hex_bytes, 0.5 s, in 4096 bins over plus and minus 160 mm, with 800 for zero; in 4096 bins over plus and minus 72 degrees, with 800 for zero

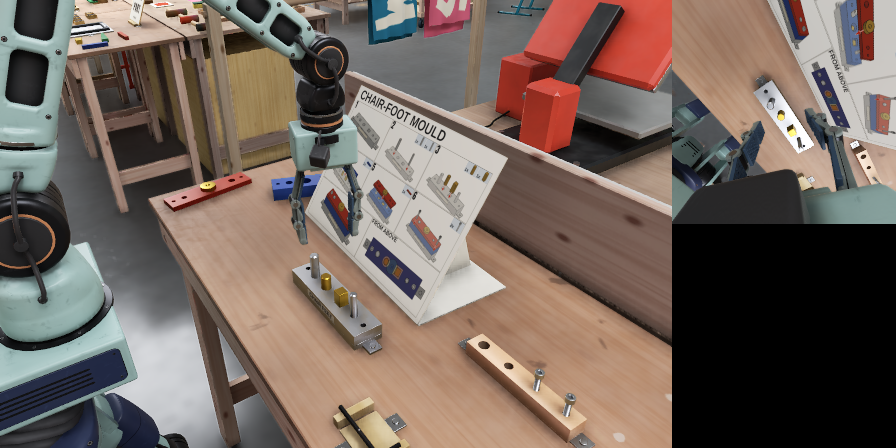R -32 484 766, 0 100 0, 97 0 24, 74. Base. Camera 1506, -2 53 85, 100 4 0

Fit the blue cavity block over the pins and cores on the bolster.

D5178F7A67FF808A48768800800800
